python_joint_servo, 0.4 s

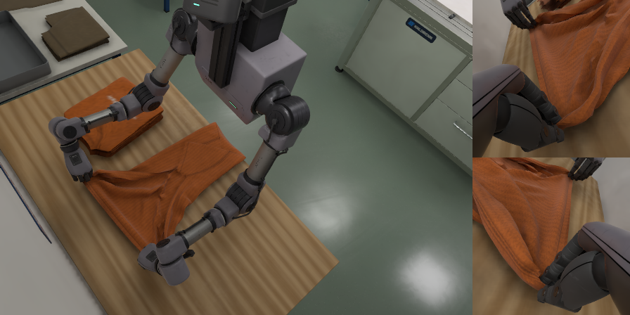R joints 20 9 77 45 -93 -83, 494 -234 41, 0 0 -100, 11 99 0, 2, tips 14 34 126, 21 50 125, 5 51 127, -11 48 122, -28 49 109. L joints 16 5 83 43 -92 -78, 481 195 45, 0 -4 -100, -14 99 -4, 0, tips 15 -37 126, 21 -52 126, 5 -52 127, -11 -48 122, -28 -48 109. Torso joints 554. Base. Camera 678 537 1362, -45 -31 -84, -74 65 16
right.servo_j([0.348, 0.153, 1.338, 0.793, -1.620, -1.444])
right.gripper.move(0.002)
right.move_thumb(0.014, 0.034, 0.126)
right.move_index(0.021, 0.050, 0.125)
right.move_middle(0.005, 0.051, 0.127)
right.move_ring(-0.011, 0.048, 0.122)
right.move_little(-0.028, 0.049, 0.109)
left.servo_j([0.285, 0.086, 1.446, 0.759, -1.614, -1.367])
left.gripper.move(0.000)
left.move_thumb(0.015, -0.037, 0.126)
left.move_index(0.021, -0.052, 0.126)
left.move_middle(0.005, -0.052, 0.127)
left.move_ring(-0.011, -0.048, 0.122)
left.move_little(-0.028, -0.048, 0.109)
torso.move(0.554)
base.move(0.000, 0.000, 0.000)

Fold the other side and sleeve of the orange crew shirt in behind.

right.servo_j([0.346, 0.174, 1.341, 0.813, -1.624, -1.446])
right.gripper.move(0.000)
right.move_thumb(0.016, 0.046, 0.122)
right.move_index(0.021, 0.045, 0.124)
right.move_middle(0.005, 0.045, 0.125)
left.servo_j([0.285, 0.086, 1.446, 0.758, -1.615, -1.366])
left.move_thumb(0.019, -0.071, 0.110)
left.move_index(0.020, -0.036, 0.119)
left.move_middle(0.005, -0.041, 0.121)
left.move_little(-0.029, -0.049, 0.109)
